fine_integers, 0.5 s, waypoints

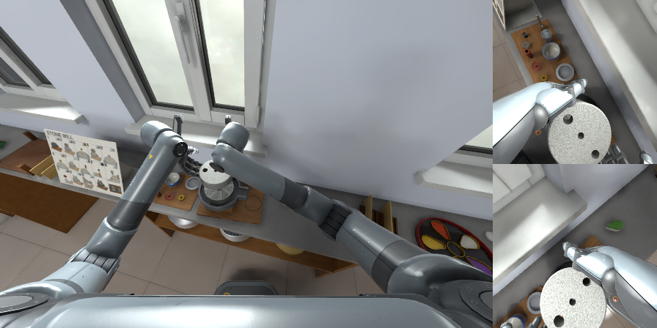R 551 97 285, 23 71 -67, 18 -71 -68, 8, tips 71 87 86, 29 108 119, 6 114 127, -18 110 120. L 548 161 288, 13 -77 -62, -23 -63 74, 8, tips 71 -87 86, 29 -108 119, 6 -115 126, -18 -108 121. Base. Head 0 50. Camera 130 1 781, 64 0 -77, 0 -100 0
55094,9712,28467,-23307,-1048,-3683,757,7057,8724,8569,2942,10843,11917,560,11418,12672,-1830,11016,11999,54785,16136,28790,22445,-1898,2777,768,7060,-8725,8646,2936,-10792,11935,560,-11492,12643,-1806,-10774,12067,0,0,0,23,8727

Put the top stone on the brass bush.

54626,11894,27403,-22508,-1028,-3714,0,7076,8712,8569,2954,10765,11978,560,8518,13072,-1530,7313,12401,54540,13855,27306,21476,-1868,2854,0,7081,-8702,8657,2927,-10800,11967,560,-8143,13120,-1506,-7468,12466,3,0,4,48,8719
